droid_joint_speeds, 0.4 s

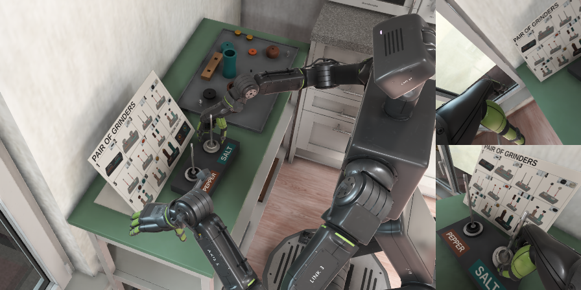R joints 38 31 -47 97 47 -59 37, 521 -71 853, -10 36 -93, 97 26 -1, 31, tips 15 15 125, 15 78 125, 6 44 73, -10 40 62, -22 39 58. L joints 32 59 -9 114 56 -90 25, 475 370 1024, 0 0 -100, -100 0 0, 96, tips 15 12 123, 21 -106 124, 4 -106 125, -13 -107 122, -28 -104 102. Torso joints 437. Base. Camera 135 848 2085, 23 -58 -78, -93 -36 0

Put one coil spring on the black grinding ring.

[0.07, 0.08, 0.08, 0.00, 0.11, -0.05, -0.03, 0.80, 0.001, 0.022, 0.000, 0.002, -0.019, 0.000, 0.000, 0.000, 0.000, 0.000, 0.000, 0.006, 0.000, 0.000, 0.000, 0.00, 0.00, 0.00, 0.00, 0.00, 0.00, 0.00, 0.00, 0.000, 0.000, 0.000, 0.000, 0.000, 0.000, 0.000, 0.000, 0.000, 0.000, 0.000, 0.000, 0.000, 0.000, 0.000, 0.000, 0.000, 0.000, 0.000]
